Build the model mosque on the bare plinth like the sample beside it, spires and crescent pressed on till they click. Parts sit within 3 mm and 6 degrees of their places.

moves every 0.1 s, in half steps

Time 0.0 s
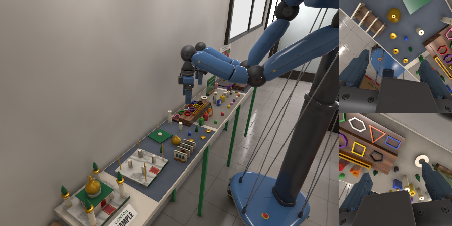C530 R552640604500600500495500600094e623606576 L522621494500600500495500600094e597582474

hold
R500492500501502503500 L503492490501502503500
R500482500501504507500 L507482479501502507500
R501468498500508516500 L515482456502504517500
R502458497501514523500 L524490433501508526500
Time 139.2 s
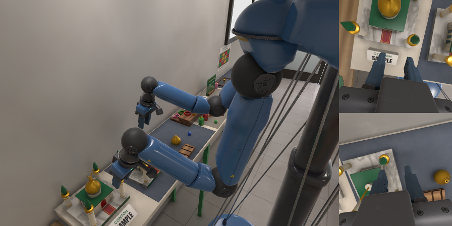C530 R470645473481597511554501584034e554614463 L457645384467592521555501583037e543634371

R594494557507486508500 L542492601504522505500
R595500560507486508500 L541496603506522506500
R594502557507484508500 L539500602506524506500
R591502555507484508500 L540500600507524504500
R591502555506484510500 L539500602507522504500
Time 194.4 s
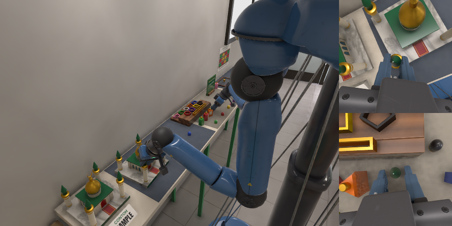C530 R576684580455587522545500589034e607629487 L473656416464585539590520538019e561633361

hold
L497522505
L498514503
L499506502
L502500501
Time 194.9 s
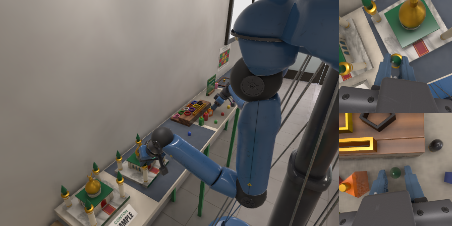C530 R576684580455587523545500589034e607629487 L473656416465585539590520538019e561634361

L502496501
hold
hold
hold
hold
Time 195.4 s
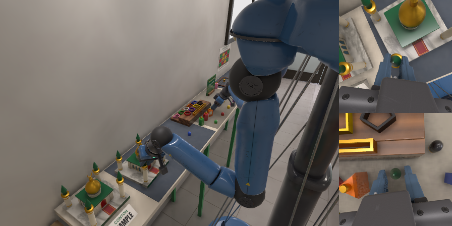C530 R575684580456587523545500589034e607629487 L473656416466586538590519538019e561634361

hold
hold
R502502501
R503502502
hold
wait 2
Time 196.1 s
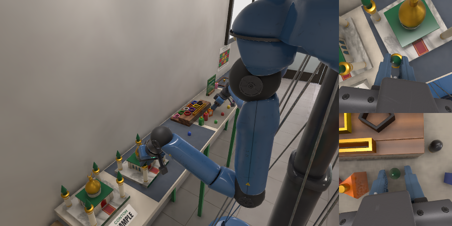C530 R575685580456587523545500589034e607629487 L473656416466586538590519538019e561634361

R500500500500500500466 L502496501502500501515
hold
hold
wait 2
L501500498
hold
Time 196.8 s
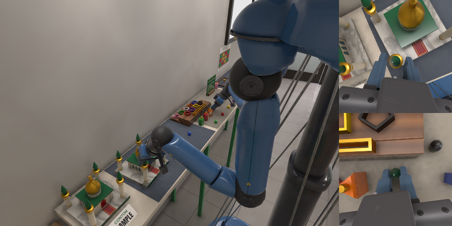C530 R575685580455587523545500589019e607629487 L473655416466585539590519538034e561633361

hold
R500488500 L500488500
R501466498 L500468500
R497440494 L494444494
R491414483500498500500 L483422486501500498500
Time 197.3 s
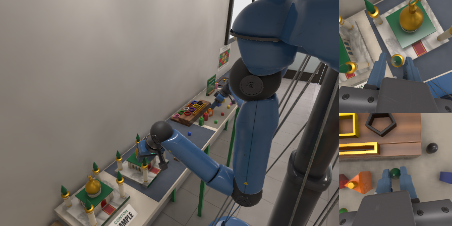C530 R575678580456587523545500589019e607629486 L473649416465585539590519538034e558634362

R479402468 L461430471500500496500
R467408452499496502500 L433464451501500494500
R456424434 L416490437503500495500
R450440422500496500500 L412498432503500495500
R446456412500496500500 L413500431503500495500
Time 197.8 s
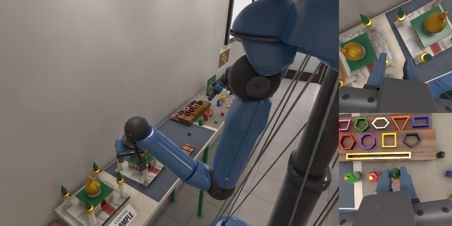C530 R568656568455587522543499590019e605632478 L457639404469586540591515538034e538634368

R443472409500496500500 L412500432504500493500
R440484407499494502500 L414500433502500492500
R440492407 L414500433501498494500
R441498405500496500500 L413500435503498495500
R441500405500496500500 L414498436503500495500
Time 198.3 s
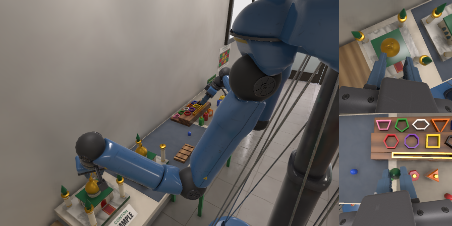C530 R552651542455587521540499592019e606634462 L433639386475587543592507539034e514627364

R441500405497494501500 L415498434503500495500
R441498405 L415498434502498497500
R443500406500496500500 L423500441500498496500
R442500408500494500500 L435500452
R442500408 L452498464501500498500
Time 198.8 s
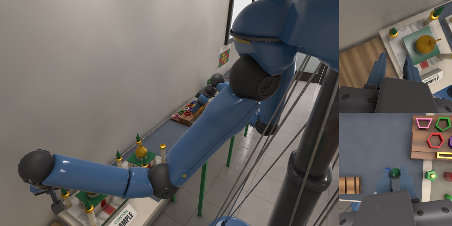C530 R533650514454587519536499593019e612634453 L409639367480587545592501539034e494615355

R443500406499496502500 L467498477
R442500408499496502500 L482500488
R442500408500496500500 L493500496
R440500407500494500500
R440500407
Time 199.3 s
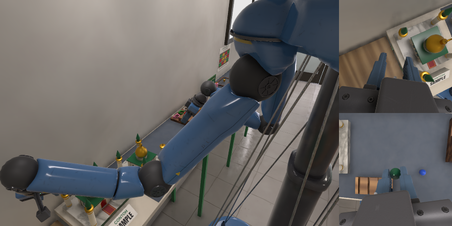C530 R517650488453587518533498595019e613634455 L404639364480587546592500539034e490611353

R441500405497496501500
R441500405498496499500
R440500407500496500500
R440500407500496500500
R447500415
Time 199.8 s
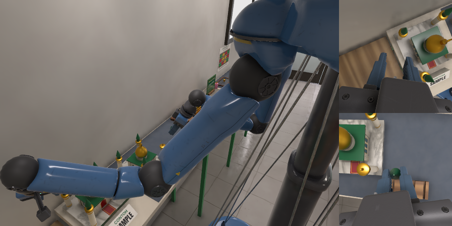C530 R501651462453587516530498595019e600634456 L404639364480587546592501539034e490611353

R455500429497498501500
R467498447497498501500
R478498465500498500500
R488500480500498500500
hold
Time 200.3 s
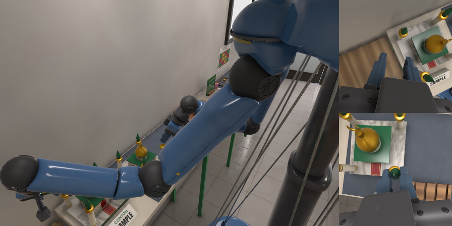C530 R492651448453587515528499596019e591633453 L404639364480587546592500539034e490611353

hold
hold
hold
R500506500498500499500
R500512500
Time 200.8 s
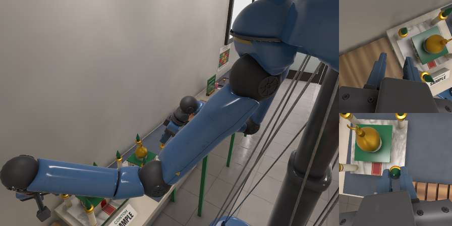C530 R492651448453587514528499596019e592633453 L404639364480587546592500539034e490611353

R500512500497502501500
R498508499
R497506501500500500500
R497506501
R500506500
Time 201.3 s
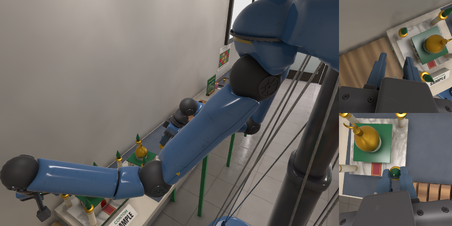C530 R492654448453587514529500596019e592633454 L404639364480587546592501539034e490611353

R500510500
R499512502
R499510502
hold
hold
